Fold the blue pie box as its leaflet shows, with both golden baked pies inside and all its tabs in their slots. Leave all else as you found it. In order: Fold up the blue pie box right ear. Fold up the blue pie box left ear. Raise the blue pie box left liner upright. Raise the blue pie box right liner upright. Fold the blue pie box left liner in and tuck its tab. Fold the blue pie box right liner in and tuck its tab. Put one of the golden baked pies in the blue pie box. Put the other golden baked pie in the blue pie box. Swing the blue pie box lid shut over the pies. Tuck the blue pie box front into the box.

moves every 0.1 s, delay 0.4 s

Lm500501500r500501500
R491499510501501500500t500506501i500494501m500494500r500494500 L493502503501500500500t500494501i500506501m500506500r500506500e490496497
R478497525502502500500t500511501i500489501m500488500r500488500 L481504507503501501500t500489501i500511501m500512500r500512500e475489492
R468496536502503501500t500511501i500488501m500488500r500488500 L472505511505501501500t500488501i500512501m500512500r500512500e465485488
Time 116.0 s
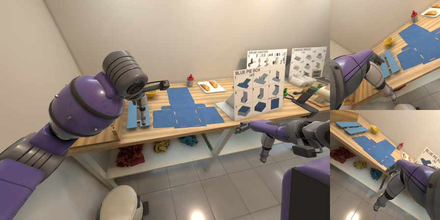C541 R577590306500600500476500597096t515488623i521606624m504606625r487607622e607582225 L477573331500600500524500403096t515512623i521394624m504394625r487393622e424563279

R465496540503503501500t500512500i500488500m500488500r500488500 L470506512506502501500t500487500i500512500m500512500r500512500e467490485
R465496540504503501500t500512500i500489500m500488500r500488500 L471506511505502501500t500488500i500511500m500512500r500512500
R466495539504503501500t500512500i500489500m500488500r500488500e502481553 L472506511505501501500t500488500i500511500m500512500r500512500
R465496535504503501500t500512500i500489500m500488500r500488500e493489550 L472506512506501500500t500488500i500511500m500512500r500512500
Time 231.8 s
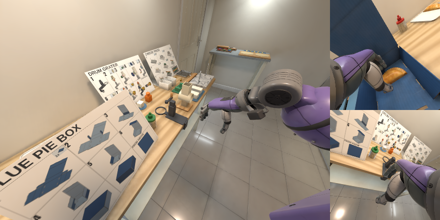C541 R546582323500600499437501578072t515503624i520590626m504591625r487592622e617558262 L356610192489599509575514436056t515490624i521419625m504419625r487418622e448580152

L530494537499520499500
L523498545500520499500
L519500551501520499500
L517501553501519499500
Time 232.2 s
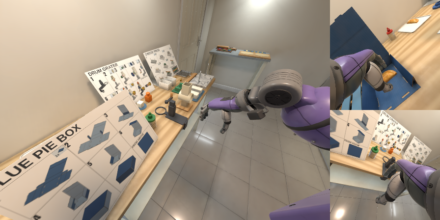C541 R546582323500600499437501578072t515503624i520590626m504591625r487592622e617558262 L371601196493599508561511422055t515488624i521419625m504419625r487418622e454576148

L515501555500518500500
L508501554500513500500
L501500556501509500500e455510521
L496500555501505500500
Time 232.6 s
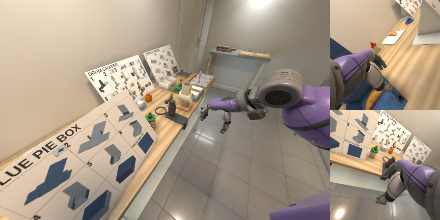C541 R546582323500600499437501578072t515503624i520590626m504591625r487592622e617558262 L380600212496599509540510409055t515488624i521419625m504419625r487418622e449577149

L495501556500504500500
L495501556500504500500
L493502554501505500500
L489505554501509500500
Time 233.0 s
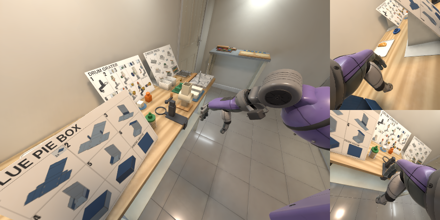C541 R546582323500600499437501578072t515503624i520590626m504591625r487592622e617558262 L384600239498599510519510402055t515488624i521419625m504419625r487418622e428580157

L485509553501512500500
L482511553501514500500
L481512552501515500500e464488545
L483510552502515501500e470488547
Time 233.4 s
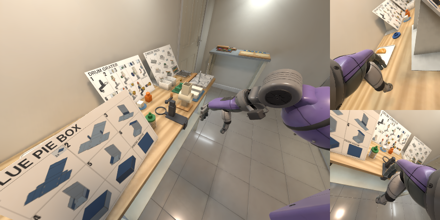C541 R546582323500600499437501578072t515503624i520590626m504591625r487592622e617558262 L381601262499600510512510401055t515488624i521419625m504419625r487418622e407580172

L487506550503514502500e477489546
L489503550504514502500e482492548
L491503550504515502500e489498552
L492502550505515502500e497503557
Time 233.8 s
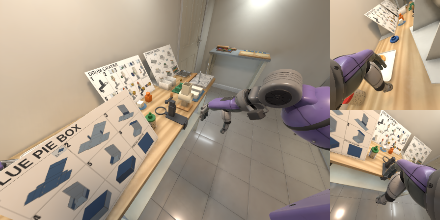C541 R546582323501600499437501578072t515503624i520590626m504591625r487592622e617558262 L374606284502600509491509401055t515488624i521419625m504419625r487418622e392574190

L492501551505515503500e504504561
L493502552504515503500
L494502551504515502500
L496501538503511502500
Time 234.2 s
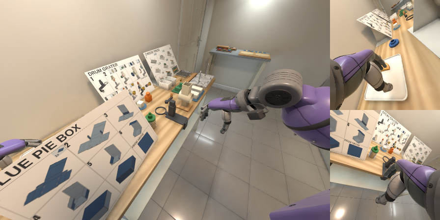C541 R546582323501600499437501578072t515503624i520590626m504591625r487592622e617558262 L370608302501599512473512404055t515488624i521419625m504419625r487418622e386572206

L500500519502505501500
hold
hold
L499502500
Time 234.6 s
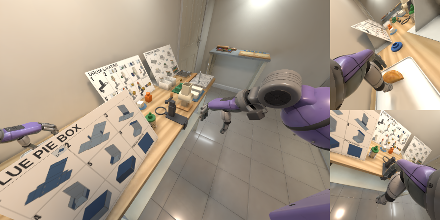C541 R546582323501600499437501578072t515503624i520590626m504591625r487592622e617558262 L366609326502598518450516415055t515488624i521419625m504419625r487418622e390570239

L497512503500499500500
L496523504500498500500
L497527503
L499523501
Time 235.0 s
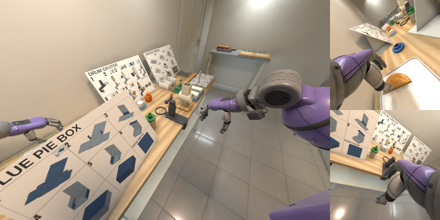C541 R546582323500600499437501578072t515503624i520590626m504591625r487592622e617558262 L366609328502598519449517416055t515488624i521419625m504419625r487418622e390570240

L499516501
L500512500
L500506500
hold
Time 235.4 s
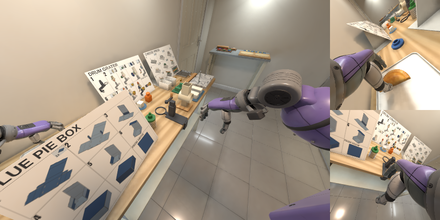C541 R546582323500600499437501578072t515503624i520590626m504591625r487592622e617558262 L365617329502598519450517415055t515488624i521419625m504419625r487418622e393572243

hold
Lt500495500i500505500m500505500r500505500
hold
Lt500495500i500505500m500505500r500505500
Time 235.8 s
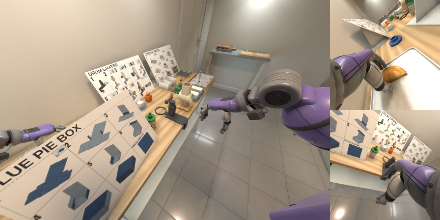C541 R546582323500600499437501578072t515503624i520590626m504591625r487592622e617558262 L365621330501598519450517415054t515488624i521419625m504419625r487418622e393572244

Lt500496500i500505500m500505500r500505500
Lt500496500i500505500m500505500r500505500
Lt500496500i500505500m500505500r500505500
Lt500496500i500505500m500505500r500505500
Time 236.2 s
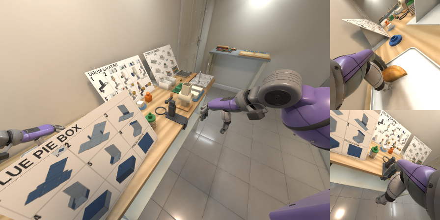C541 R546582323500600499437501578072t515503624i520590626m504591625r487592622e617558262 L365622330501598518450517415046t515484624i521423625m504423625r487423622e393572244

Lt500501500i500505500m499500500r500505500
Lt500498500i500501500m500501500r500505500
Lt501491499i500503499m500502499
Lt501485498i500505499m500504499
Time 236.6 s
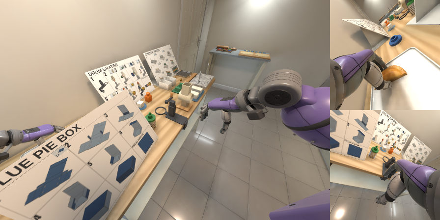C541 R546582323500600499437501578072t515503624i520590626m504591625r487592622e617558262 L365622330501598519450517415038t515481624i521429625m504428625r487428622e393572244

Lt501485497i500507498
Lt501485497i500509498m500506499r500501500
Lr500502500
hold
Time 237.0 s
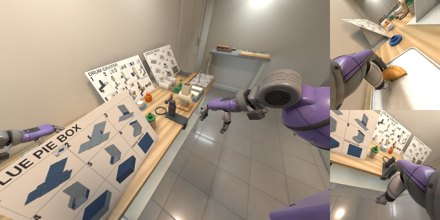C541 R546582323500600499437501578072t515503624i520590626m504591625r487592622e617558262 L365622330501598519450517415035t515480624i521430625m504429625r487434622e393572244

hold
Lt501485497r501503499
L500500500500499500500
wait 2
L500495500
L500487499
L502475497r500501500
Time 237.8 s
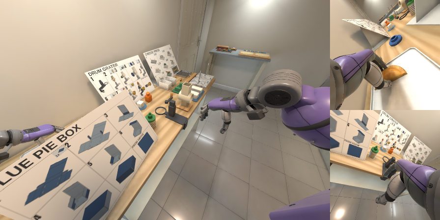C541 R546582323500600499437501578072t515503624i520590626m504591625r487592622e617558262 L365621330501598519451517415034t515479624i521431625m504429626r488435622e393572244

L504469490500499500500
L505474473499494499500
L507486456498489498500
L508494447498486497500
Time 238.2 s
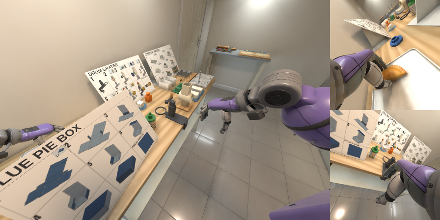C541 R546582323500600499437501578072t515503624i520590626m504591625r487592622e617558262 L365618329501598519451517414034t515479624i521431625m504430626r488436621e392572241

L509496446498485496500
L510497446497485496500e500496435
L511496445497484496500e508499438
L512494445497484497500e517504442
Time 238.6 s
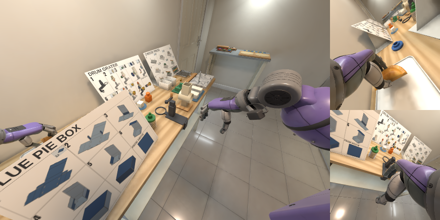C541 R546582323500600499437501578072t515503624i520590626m504591625r487592622e617558262 L367609316500599517461515409034t515479624i521431625m504430626r488435622e387573218

L514492444498484498500e526509446
L516491445498485499500e533513450
L517490445499485499500
L516490444499485499500
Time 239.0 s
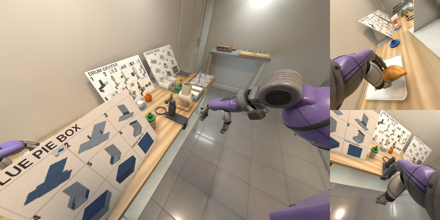C541 R546582323500600499437501578072t515503624i520590626m504591625r487592622e617558262 L372607293501599514483514402034t515479624i521431625m504430626r488435622e390573192

L515491444499486500500
L511494444499490500500
L507498442499494499500
L504501442499496499500
